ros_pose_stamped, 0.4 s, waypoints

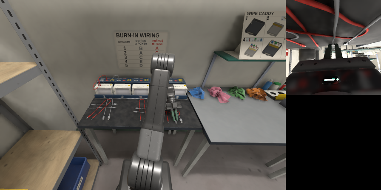R 424 -201 17, -77 -17 -61, 22 -98 0, 11. Base. Head 3 38. Camera -81 3 623, 79 4 -62, 5 -100 0
pose: {position: {x: 0.4241, y: -0.2009, z: 0.0167}, orientation: {x: 0.893, y: 0.097, z: -0.437, w: 0.049}}
gripper: {position: 0.0108}
base: {forward: 0.0000, left: 0.0000, turn_left: 0.000}
head: {pan: 0.052, tilt: 0.662}

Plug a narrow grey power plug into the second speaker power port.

pose: {position: {x: 0.4132, y: -0.0691, z: 0.1057}, orientation: {x: 0.945, y: 0.085, z: -0.316, w: 0.032}}
gripper: {position: 0.0003}
base: {forward: 0.0000, left: 0.0001, turn_left: 0.000}
